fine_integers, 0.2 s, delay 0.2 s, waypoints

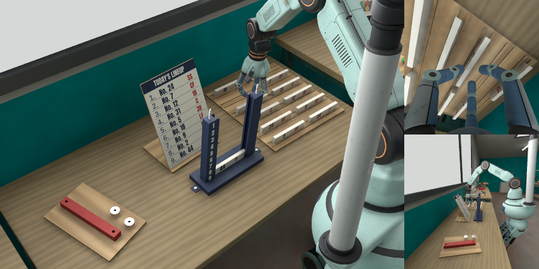R 526 -133 65, -1 0 -100, 100 -1 -1, 33, tips 0 -25 147, 21 13 146, -21 12 147. Base. Camera -317 796 1036, 55 -47 -69, -62 -78 3
52632,-13290,6511,-22218,-22075,64,3289,0,-2483,14671,2079,1259,14607,-2077,1242,14673,0,0,0

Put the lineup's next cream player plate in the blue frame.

52595,-13276,4282,-22226,-22086,51,3267,0,-2492,14662,2111,1269,14618,-2117,1285,14586,-82,3,1
